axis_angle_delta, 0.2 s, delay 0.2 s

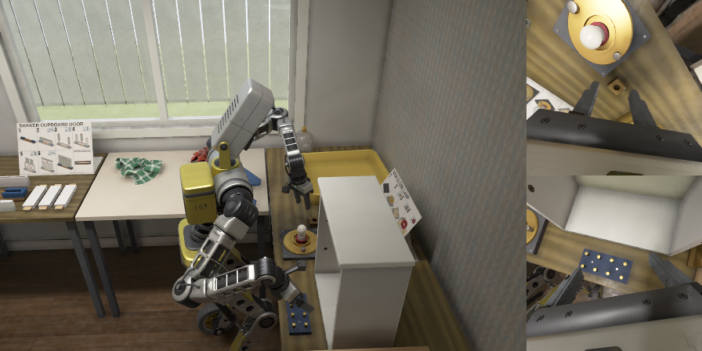R 187 -437 161, 56 15 -82, 26 -97 0, 110. L 356 27 157, 18 -1 -98, -36 93 -8, 50. Base. Camera -136 -1310 1231, 20 81 -55, 97 -24 -1

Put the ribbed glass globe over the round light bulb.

right position: 0.0 0.0 0.0
left position: 1.5 4.2 0.9; rotation: -0.16 -0.18 0.97 17.8
base: 0.0 0.0 0.0
